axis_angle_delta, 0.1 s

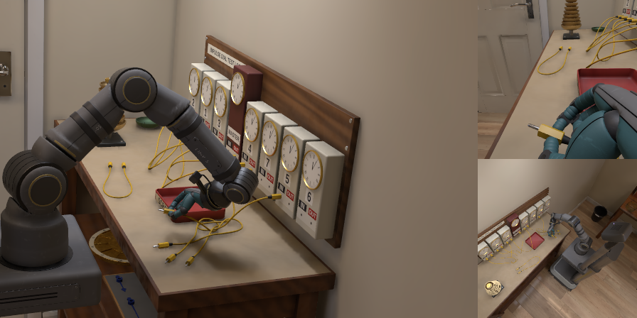R 376 107 58, -70 19 -69, 28 96 -2, 2, tips 15 28 90, 16 46 91, 5 38 52. Base. Camera -147 -1386 760, 39 86 -33, 92 -39 9

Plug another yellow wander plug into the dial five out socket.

position: 2.6 -0.1 2.3; rotation: -0.14 -0.08 -0.99 19.5; gripper: 0.0; thumb: 0.0 1.0 -0.5; index: 0.2 -1.0 -0.6; middle: 0.0 0.0 0.0
base: 0.0 0.0 0.0
